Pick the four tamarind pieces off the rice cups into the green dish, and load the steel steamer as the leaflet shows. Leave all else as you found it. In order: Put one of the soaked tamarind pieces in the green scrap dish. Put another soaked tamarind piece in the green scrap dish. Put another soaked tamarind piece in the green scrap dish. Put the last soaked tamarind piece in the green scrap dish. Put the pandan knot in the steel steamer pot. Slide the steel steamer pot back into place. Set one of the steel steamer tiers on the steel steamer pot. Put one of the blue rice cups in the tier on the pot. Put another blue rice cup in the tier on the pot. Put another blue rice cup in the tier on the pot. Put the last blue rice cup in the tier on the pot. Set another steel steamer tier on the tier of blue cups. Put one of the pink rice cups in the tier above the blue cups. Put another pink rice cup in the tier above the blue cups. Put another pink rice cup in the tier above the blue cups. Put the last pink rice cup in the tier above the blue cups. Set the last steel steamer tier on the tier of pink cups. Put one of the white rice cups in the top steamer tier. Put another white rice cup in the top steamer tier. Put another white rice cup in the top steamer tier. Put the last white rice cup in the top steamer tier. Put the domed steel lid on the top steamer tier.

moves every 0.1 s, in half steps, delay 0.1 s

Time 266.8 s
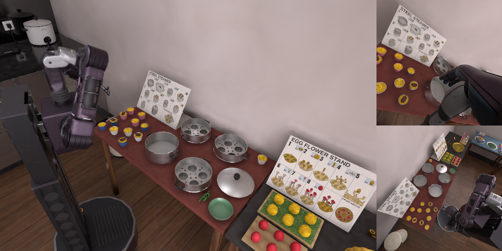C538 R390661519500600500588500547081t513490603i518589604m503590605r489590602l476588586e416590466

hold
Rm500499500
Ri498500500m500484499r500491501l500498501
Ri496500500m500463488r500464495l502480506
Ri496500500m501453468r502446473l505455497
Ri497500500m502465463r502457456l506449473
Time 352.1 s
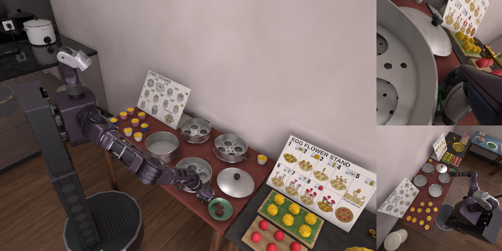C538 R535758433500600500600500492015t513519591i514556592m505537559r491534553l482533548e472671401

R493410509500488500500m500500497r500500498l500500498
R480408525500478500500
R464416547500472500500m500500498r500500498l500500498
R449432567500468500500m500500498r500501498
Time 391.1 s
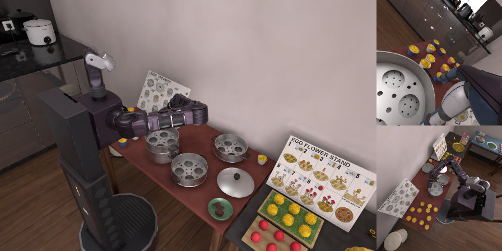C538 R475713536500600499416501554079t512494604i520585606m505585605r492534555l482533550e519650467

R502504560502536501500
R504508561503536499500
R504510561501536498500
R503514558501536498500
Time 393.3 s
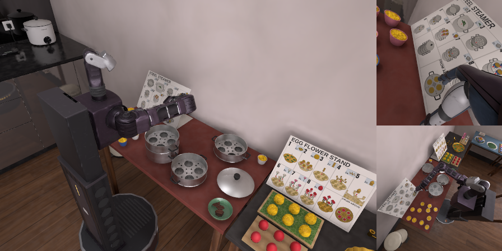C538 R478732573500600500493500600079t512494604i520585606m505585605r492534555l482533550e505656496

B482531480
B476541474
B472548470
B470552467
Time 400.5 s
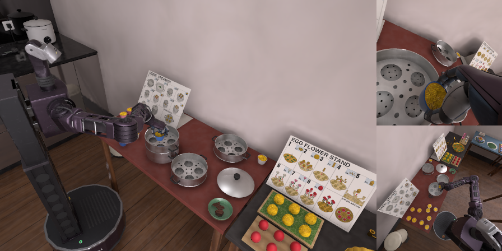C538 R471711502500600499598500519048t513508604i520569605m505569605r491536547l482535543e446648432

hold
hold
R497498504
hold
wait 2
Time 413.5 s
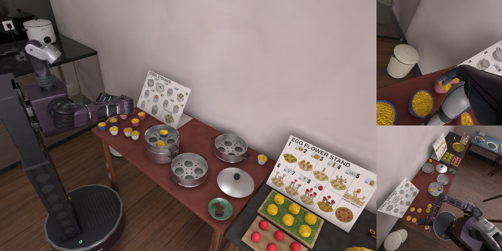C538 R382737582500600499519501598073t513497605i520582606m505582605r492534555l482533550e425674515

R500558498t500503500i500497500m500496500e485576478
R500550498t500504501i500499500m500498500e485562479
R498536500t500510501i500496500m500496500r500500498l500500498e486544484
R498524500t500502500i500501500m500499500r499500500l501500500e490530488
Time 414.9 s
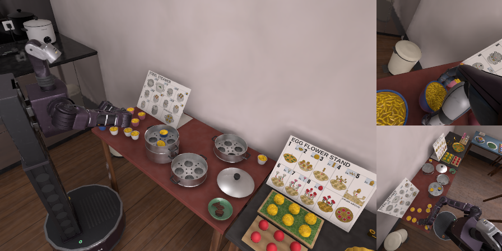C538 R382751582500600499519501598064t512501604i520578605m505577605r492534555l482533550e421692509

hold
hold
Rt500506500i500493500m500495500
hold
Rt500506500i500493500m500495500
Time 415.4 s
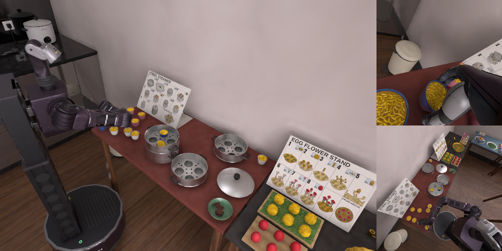C538 R382751582500600499519501598062t512502604i520576605m505576605r492534555l482533550e421692509

Rt500505500i500494500m500495500
Rt500505500i500494500m500495500
Rt500500501i500499500m500495500
Rt500503500i500499500m500499499
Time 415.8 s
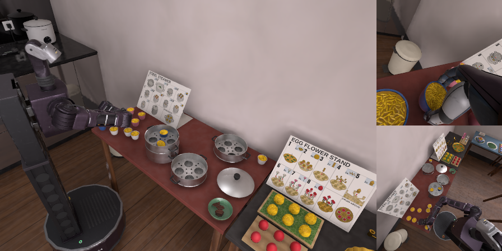C538 R382751582500600499519501598051t512507604i520570605m505571605r492534555l482533550e421692509

Rt501510499i500496500m500497499r500500499l500500499
Rt501516498i499493500m500495499r500500497l501500498
Rt501516498i499492500m500493499
R500488500t501516498i499490499m500491498l501500498
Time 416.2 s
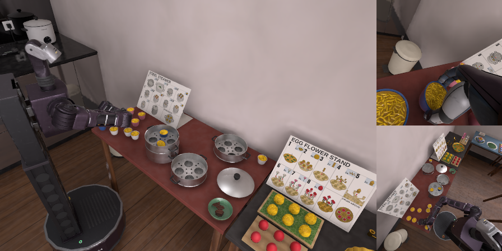C538 R382751582500600499519501598048t513509604i520569605m505570605r492534554l482533549e421692509

R500466498r500500498l500500498e505502493
R514446488r500500498e525488484
R535438469500498500500t500516498m500492499r500500498l500500498e549466471
R556436452e564454455
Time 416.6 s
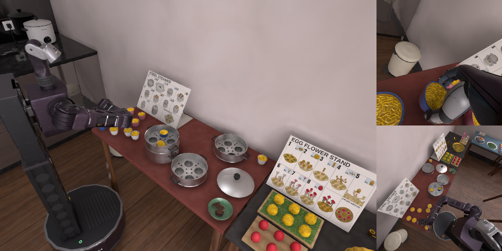C538 R383745581500600499519501598048t513509604i520569605m505569605r492534551l482533547e424691507

R568440442500498500500r500500498l500501498e568454438
R574444437500498500500e566454427
R574448437500496500500e560452422
R577450435r500501498l500501498
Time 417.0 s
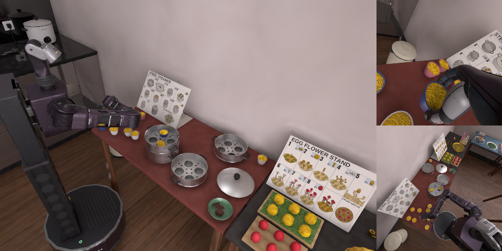C538 R394734571500600500518500598048t512509604i520569605m505569605r492534550l482534545e437681496

R577452433498498500500
R577452433498498500500
R577456433498496500500e527468401
R579458433t502516499r499501500e522466394
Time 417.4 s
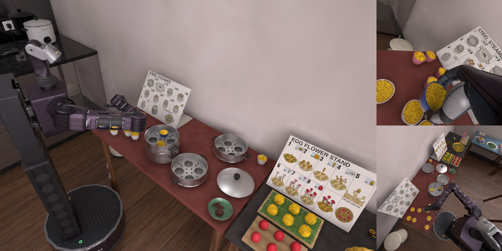C538 R413722556500600500516500599048t512509604i520569605m505569605r492535547l482535543e447672477

R577462433500498500500e513458399
R579462433500498500500e505458402
R579464431e496466404
R579468431498498500500e490472407
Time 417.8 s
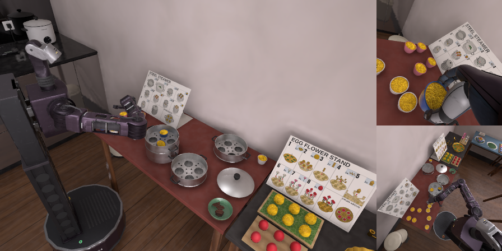C538 R428715543501600500514500599048t513508605i520568605m505569605r491535547l482535543e451664455

R581472432498496500500e485474413
R579480431e482480422
R575488435500498500500e480488432
R565502443500498500500e483498453
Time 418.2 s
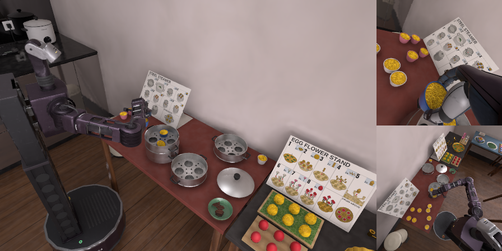C538 R445709529500600500512500599048t513509605i520568605m505569605r491535547l482535543e448659438

R549520459e488506472
R528524476t500517498m500493499r500501499e493508483
Re497502493
R500502498
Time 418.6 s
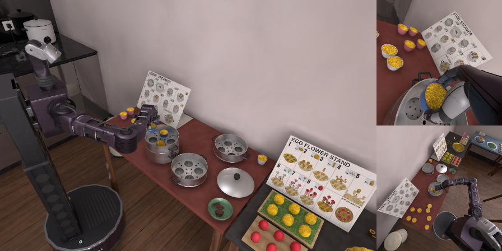C538 R458710518500600500510500599048t513509605i520568605m505569605r491535547l482535543e445660430

R498498502
hold
hold
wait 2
R495498503
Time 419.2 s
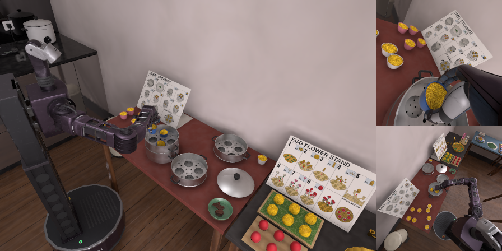C538 R459712518500600500511500599048t512509605i520568605m505569605r491536547l482535542e445660430

hold
R498498502500498500500
hold
R498502500
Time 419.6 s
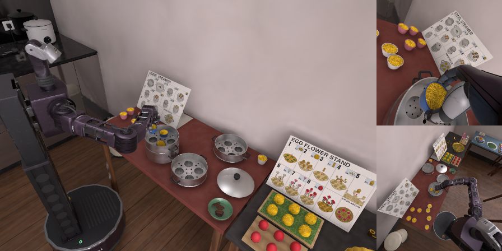C538 R459711518500600500510500600048t512509605i520568605m505569605r491536547l482535542e445660430

R498526500
R498550502
R498564502
R498564502
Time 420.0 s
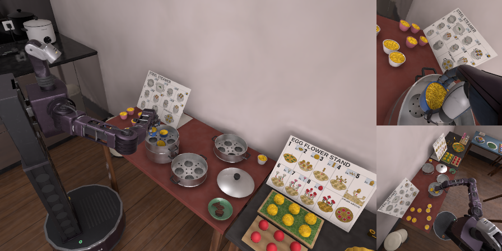C538 R459717518500600500510500600048t512509605i520568605m505569605r491536547l482535542e445662430

R498554500
R498540500
R498528500
R498516502
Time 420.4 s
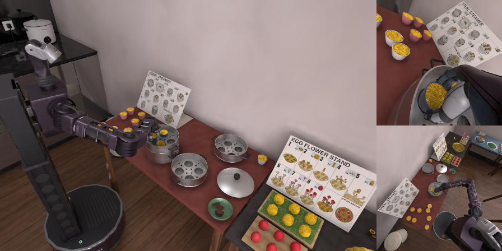C538 R459729518500600500510500600048t512509605i520568605m505569605r491536547l482535542e445667432

hold
hold
hold
R498494500t501508500i500496500m500496500
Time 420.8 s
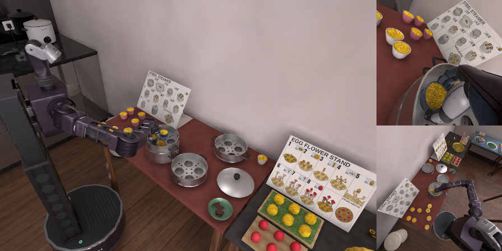C538 R459731518500600500510500600048t512509605i520568605m505569605r491536547l482535542e445668432

R498488500t499500500i500499500m500499500
R498472502t500498500i500502500m500502500
R495454503t500496500i500504500m500504500
R482440509498498500500t500491500i500511500m500511500r500500501l500500501
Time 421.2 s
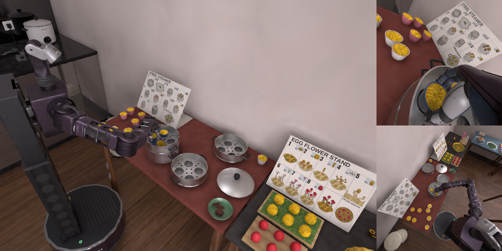C538 R459727518500600500510500600052t512506605i520570605m505571606r491536547l482535542e445667432

R465438519500496500500t501485499i500514500m500515499r500497503l500498504e505470505
R440460533500492500500t501490499m500511499r500499504l500499503
R418486546500488500500r500499503l501499505
R407504553500488500500t500501500m500501500r500500505
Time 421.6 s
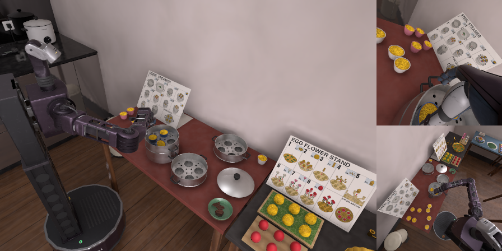C538 R450717523500600500506500600079t513493604i520584605m505585605r491534550l481534546e446662433

R407510553500488500500l501499503
R407512551500488500500r500500504
R407514551500488500500r500500502l500500501
R407516551500488500500l500500501
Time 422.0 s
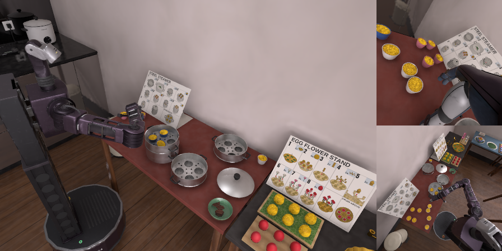C538 R430719533501600500497500600079t513494604i520585605m505585605r491534555l482533549e449666444

R409516551500488500500
R409518551500488500500e497528585
R407518551500488500500e493526586
R405518550500488502500e484530591
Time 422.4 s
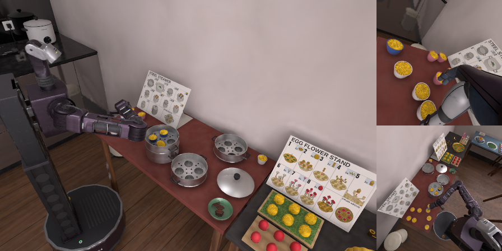C538 R411723544501600500488501599079t513494604i520585605m505585605r491534556l482533550e449672461

R409518551500488500500e478532588
R412520549500488500500e471532587
R408520549502488500500e465532586
R410520549502488500500
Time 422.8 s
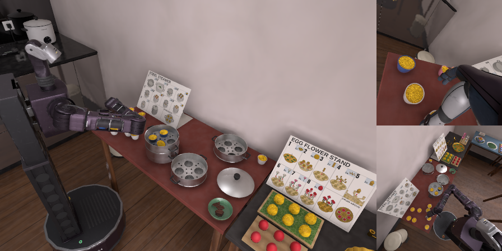C538 R395727553500600499480501598079t513494604i520585605m505585605r491534556l482533550e445679481

R409522551500488500500
R414524548500490500500
R418526544500490500500
R434528534502492500500
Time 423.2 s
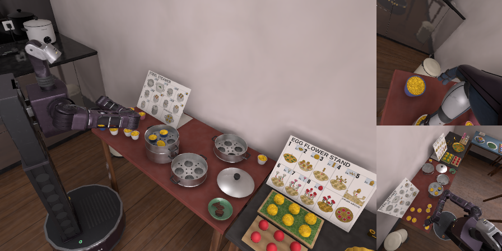C538 R376731563500600499472501596079t513494604i520585605m505585605r491534556l482533550e435685498

R452526525502492500500
R474516512
hold
R500502500
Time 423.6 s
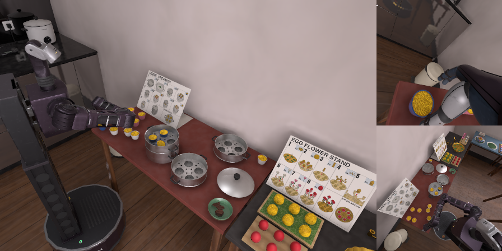C538 R365736569500600500467501594079t513494604i520585605m505585605r491534556l482533550e427689505

hold
R500504500t500506500i500494500m500494500
R498526500
R498550500t500505500i500495500m500495500
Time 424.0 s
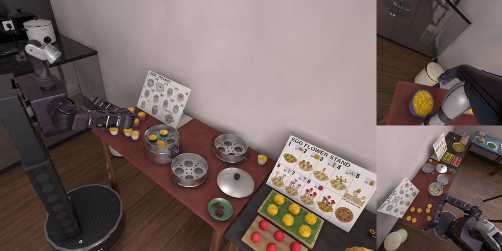C538 R366737569500600500467500594072t513497604i520581605m505582605r491534556l482533550e427690505

R500556500t500504500m500498500e489524492
R500550500t500501500i500499500m500498500
R498536500
R498522500
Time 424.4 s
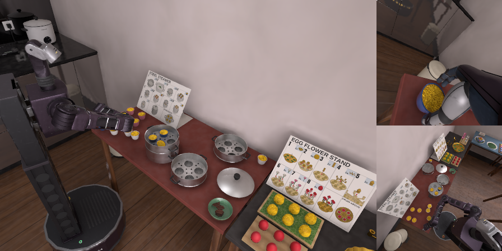C538 R366748569500600500467500595065t513501604i520578605m505578605r491534556l482533550e425694503

R500510500
R500504500
hold
hold
hold
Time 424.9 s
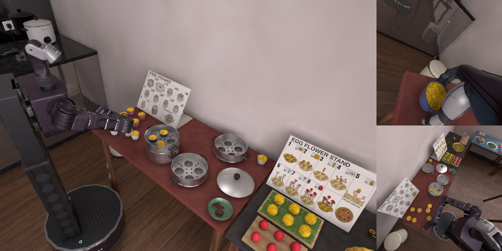C538 R366750569500600500467500595065t513501604i520578605m505578605r491534556l482533550e424696503

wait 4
Rt500506500i500495500m500495500
hold
Rt500506500i500495500m500495500
Rt500505500i500495500m500495500
Rt500505500i500495500m500495500
Rt500505500i500495500m500495500
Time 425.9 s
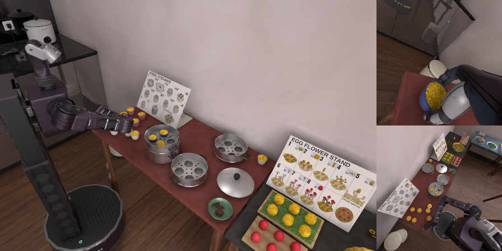C538 R366750569500600500467500595052t513507604i520572605m505572605r491534556l482533550e424696503

Rt500504500i500499500m500499500
Rt500510500i499497500m500497500r500500498l500500499
Rt501516499i499494500m500494499l501500498
Ri499493500m500493499r500500497
R500488500t501516498i499491499m500492498l501501498
R500468498m500491498r500500498l501500498
R515448492500502500500r500500498l500500498
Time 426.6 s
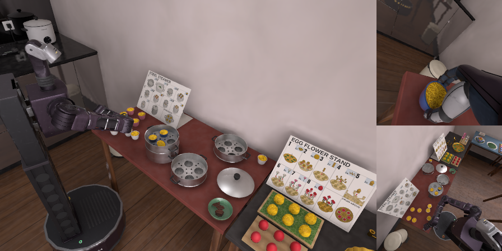C538 R366750569500600500467500595048t513510605i520570605m505570605r491534553l483533548e424696503

R537436483500506500500m500492499r500500498l500500498
R561434473500508500500
R574438465500510500500t500516498r500500498l500500498
R583442462498510500500e559446442
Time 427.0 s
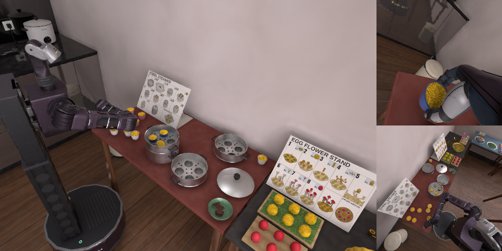C538 R373738565500600500471500596048t513510605i520570605m505570605r492534551l482533546e432689499

R587448461498510500500e554444437
R587452461500508500500r500501498l500501499e549448429
R589456459500508500500e542450423
R591458459498510500500
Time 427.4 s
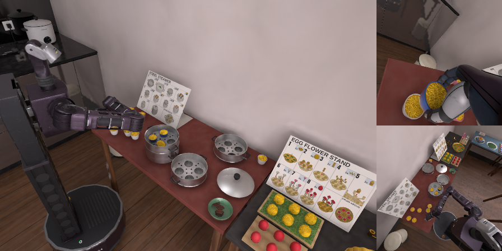C538 R391727557500600500477500597048t513510605i520569605m505570605r492534549l482533544e443679485

R591460459498510500500
R589464459500508500500
R592466457500508500500
R593470458498510500500
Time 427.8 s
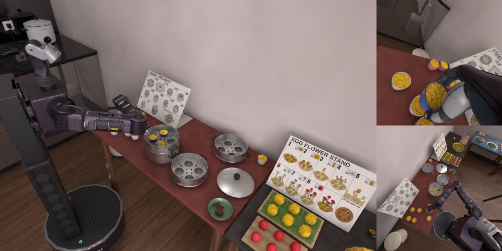C538 R411718549500600500484500599048t513510605i520569605m505570605r492535548l482534543e449669468

R591472459498510498500
R593472458500510498500
R593476458500510500500
R593480458500510500500
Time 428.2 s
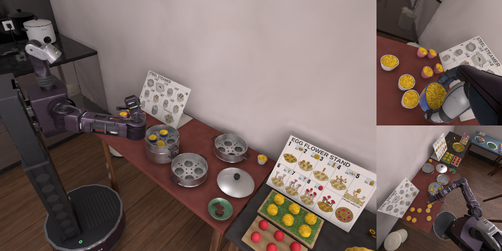C538 R428713541500600500490500599048t513510605i520569605m505570605r492535548l482534543e450663452

R596482456498508500500e492480448
R596484456498508500500e492486460
R598486456500510498500e491492464
R596490456500510498500e492494471
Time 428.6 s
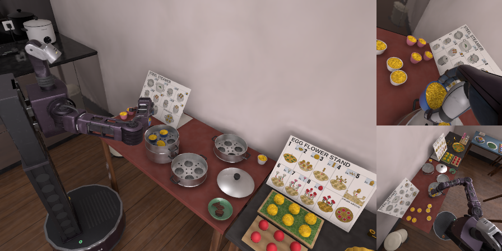C538 R452709530500600500497500600048t513510605i520569605m505570605r492535548l482534543e449660442

R596494456500510498500
R593500458498510500500
R589506459498508500500
R576512465500508498500
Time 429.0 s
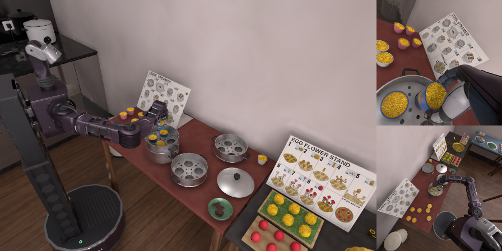C538 R473708521500600500504500600048t513510605i520569605m505570605r492535548l482534543e448660437

R559518473500506498500
R537516483
R513508494498502500500
hold
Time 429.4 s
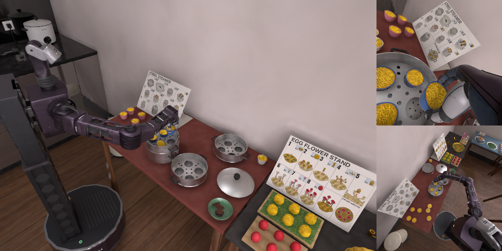C538 R486711515500600500508500600048t513510605i520569605m505570605r492535548l482534543e448662438

hold
R498498500500500498500
R498498500
R498512500
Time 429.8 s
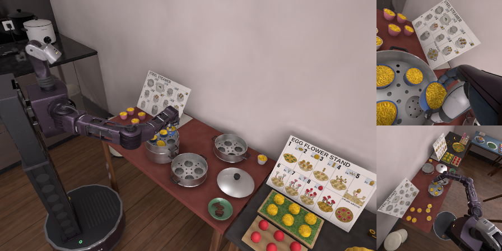C538 R487711515500600500509500600048t513510605i520569605m505570605r492535548l482534543e448662438

R498538502
R498558502
R498566500
R496558499e499524508
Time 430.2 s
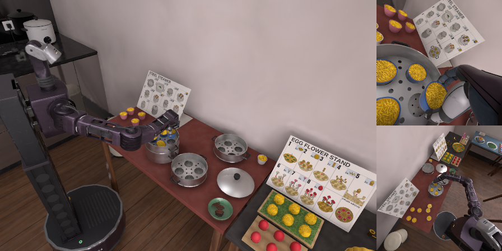C538 R487718515500600500509500600048t513510605i520569605m505570605r492535548l482534543e448666439

R496546499e499514506
R496532499
R498520500
R498510502t502516498r500501499l500501499
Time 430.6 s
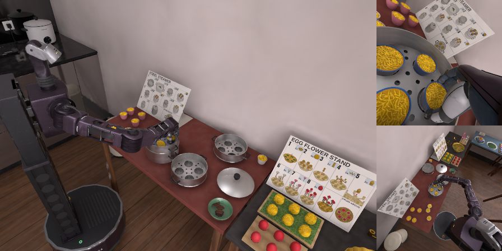C538 R487729515500600500509500600048t513510605i520569605m505570605r492535548l482534543e448669441

hold
hold
hold
R498498500
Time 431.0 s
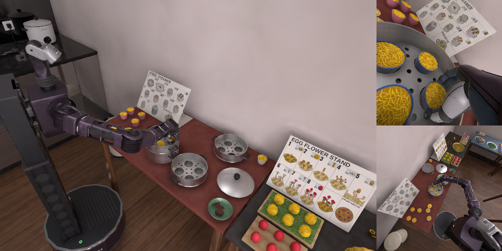C538 R487731515500600500509500600048t513509605i520569605m505570605r492536547l482535543e447670441

Rt500512499i500494500m500494499
R498494500t500504500i500498500m500498500
R498488500t500499500i500501500m500501500
R498470502t500497500i500503500m500503500
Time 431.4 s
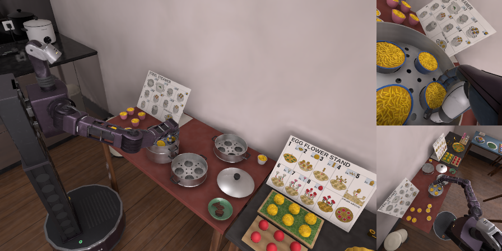C538 R487730515500600500509500600049t513509605i520570605m505570605r492536547l482535542e447670441

R496452501500502500500t500495500i500505500m500505500
R498436498500510500500t500485499i499513500m500515500r500500503l500499503
R501432492500518500500t499486499i500510500m500513500r500499503
R512444477500528500500t499491500i500508500m500508500r500498506l501498505
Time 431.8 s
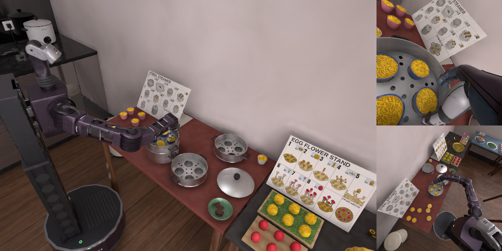C538 R487720515500600500514500599070t513498605i520580606m505581606r492535548l481534544e448666439

R522464463500534500500t499498500r500500504l500499502
R532484452500538500500m500499500r500500503l500500501
R532498448500538500500r500500502l500500501
R532506448500538500500t500501500e488492472
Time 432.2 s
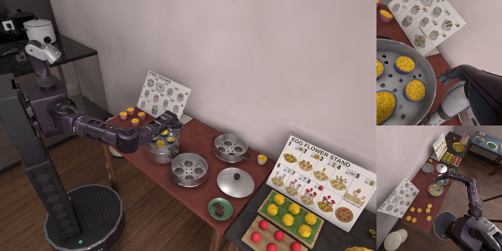C538 R492714506500600500538500593079t512493604i520585606m505585606r492534553l482533547e446662432

R532510450500538500500r500500502e488492474
R532514450500538498500r500500501l500500501e493496481
R532516450500538498500l500500501
R532516448500538500500l500500501
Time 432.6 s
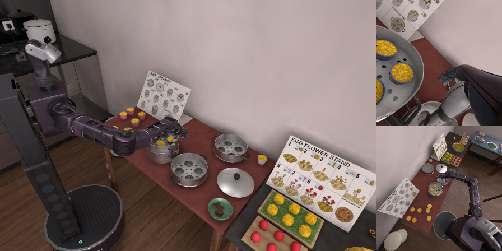C538 R500716496500600500562500579078t512494604i520585606m505585606r492534555l482533548e444661427

R530520450498538500500l501500502
R530522450498538498500
R532522452500538498500
R532522452500538500500
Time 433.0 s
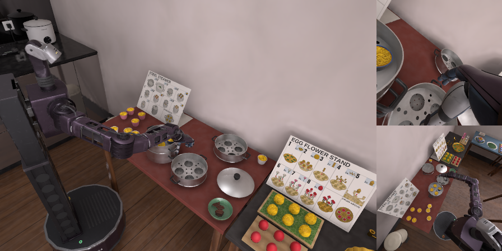C538 R507721485500600500581500558078t512494604i520585606m505585606r492534555l482533550e442662424

R529524454500538500500
R529524454498538498500
R529528454498538498500
R527528456500536500500
